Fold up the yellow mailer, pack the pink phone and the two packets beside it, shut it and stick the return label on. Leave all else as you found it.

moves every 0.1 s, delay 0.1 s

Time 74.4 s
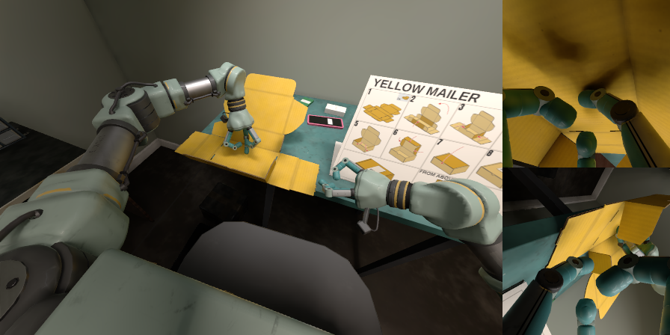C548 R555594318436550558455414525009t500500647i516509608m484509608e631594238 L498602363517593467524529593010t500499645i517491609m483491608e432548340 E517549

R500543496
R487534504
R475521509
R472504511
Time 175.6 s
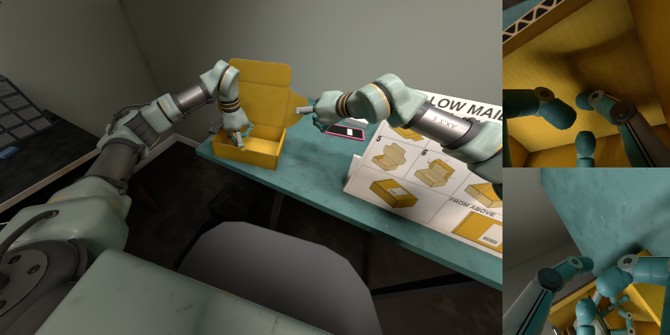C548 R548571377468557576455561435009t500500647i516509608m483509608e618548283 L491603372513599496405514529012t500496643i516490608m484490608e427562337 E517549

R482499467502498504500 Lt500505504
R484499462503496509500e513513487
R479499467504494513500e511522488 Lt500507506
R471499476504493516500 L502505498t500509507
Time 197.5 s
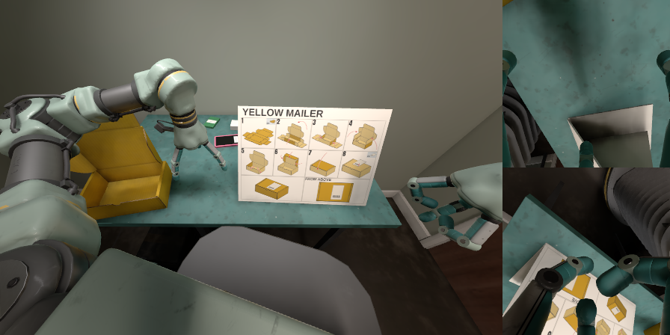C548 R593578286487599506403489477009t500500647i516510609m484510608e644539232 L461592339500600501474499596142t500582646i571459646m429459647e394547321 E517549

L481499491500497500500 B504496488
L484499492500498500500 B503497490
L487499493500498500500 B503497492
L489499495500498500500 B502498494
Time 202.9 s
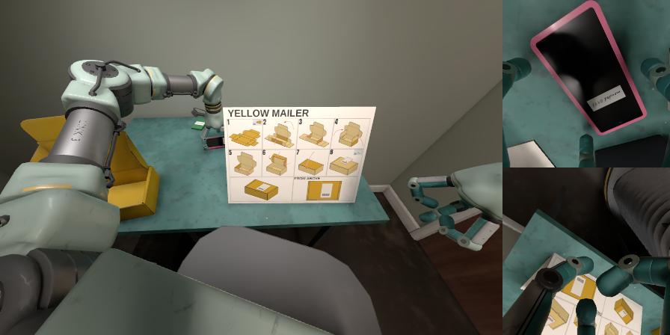C548 R593578286487599506403489477009t500500647i516510609m484510608e644539232 L468615392499600504480495598120t500568647i559466647m441466646e425536336 E517549

hold
hold
L499503499
Li499500500
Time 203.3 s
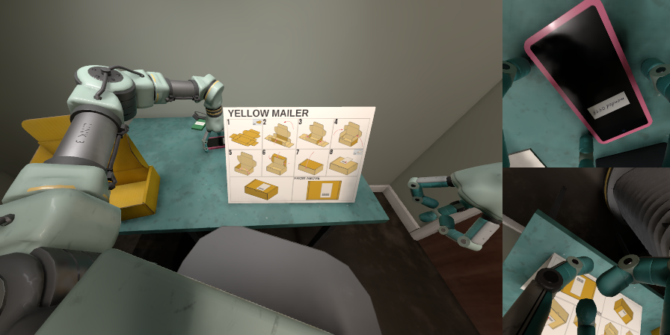C548 R593578286487599506403489477009t500500647i516510609m484510608e644539232 L468617392499600505480495598120t500568647i560466646m442466646e426537337 E517549

Lt500482502
Lt500480502
Lt500485503
Lt500486502
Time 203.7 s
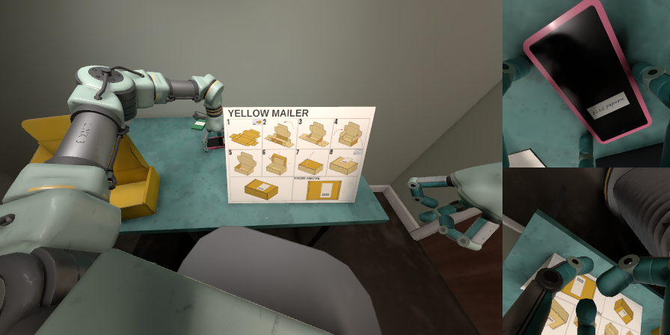C548 R593578286487599506403489477009t500500647i516510609m484510608e644539232 L468617392499600504480496598112t500555649i560466646m442466646e426537337 E517549

Lt500484501i499501501
Lt500480499
Lt500480499
Lt500479498
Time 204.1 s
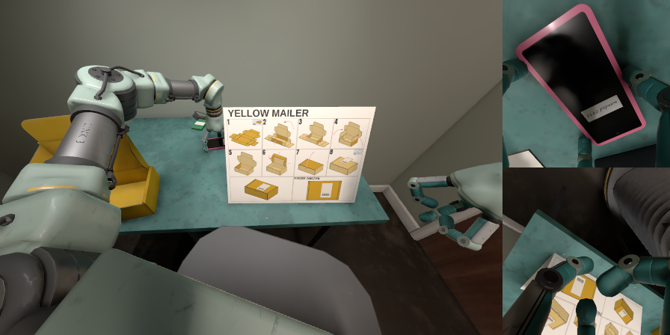C548 R593578286487599506403489477009t500500647i516510609m484510608e644539232 L468617393499600505480495598109t500549651i560463646m441463646e426537337 E517549

hold
hold
L499495496
L499488496
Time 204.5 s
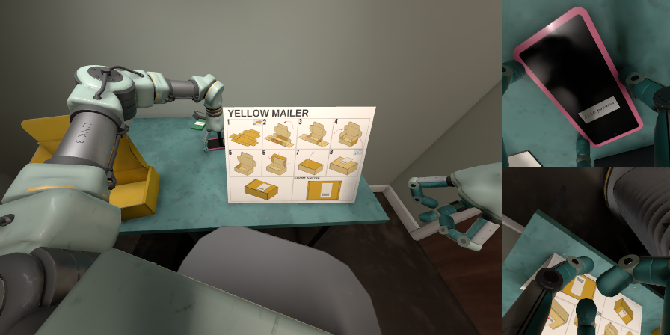C548 R593578286487599506403489477009t500500647i516510609m484510608e644539232 L468617393499600506480494598109t500546651i560461646m441461646e426537337 E517549

L499482496
L500476497
L500473496
L500472495
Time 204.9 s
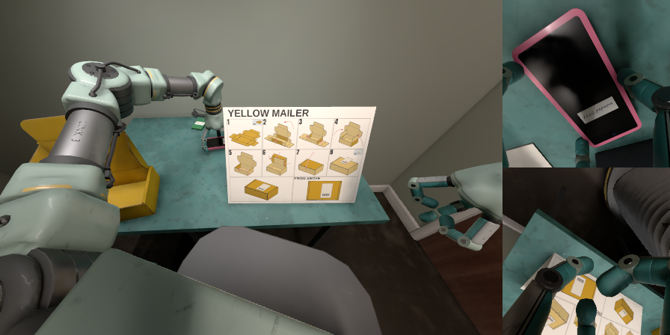C548 R593578286487599506403489477009t500500647i516510609m484510608e645539232 L468614391499600505480495598109t500544652i559459646m441460646e425535336 E517549

L500479495
hold
L499494498
L499497499
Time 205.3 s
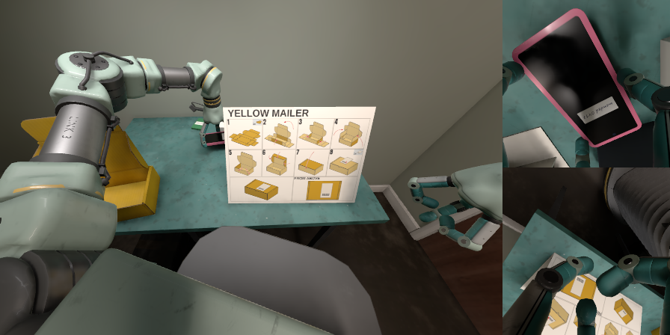C548 R593577286487599506403489477009t500500647i516510609m484510608e644539232 L468607391499600505480495598109t500544652i559459646m441459646e424531335 E517549

hold
hold
L500482500
L501467503
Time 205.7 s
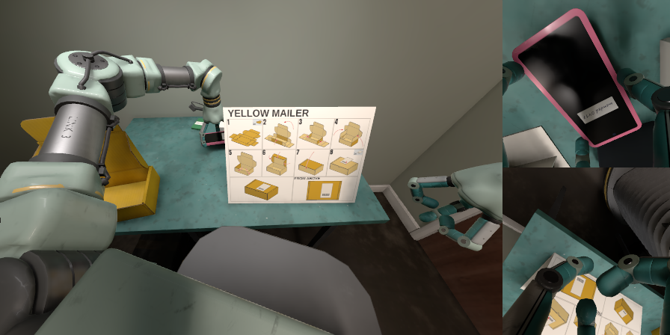C548 R593578286487599506403489477009t500500647i516510609m484510608e644539232 L468607391499600505480495598109t500544652i559459646m441459646e424531335 E517549

L503454509498500499500
L505453513495500499500
L505465511
L504480507
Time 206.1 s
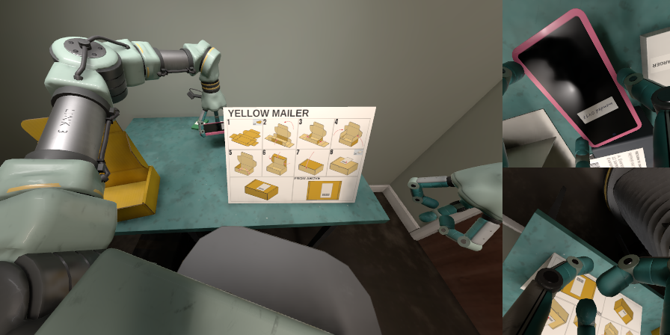C548 R593577286487599506403489477009t500500647i516510609m484510608e645539232 L469594394500600502480498598109t500544652i559459646m441459646e427526335 E517549

hold
hold
hold
L499498498500500500500
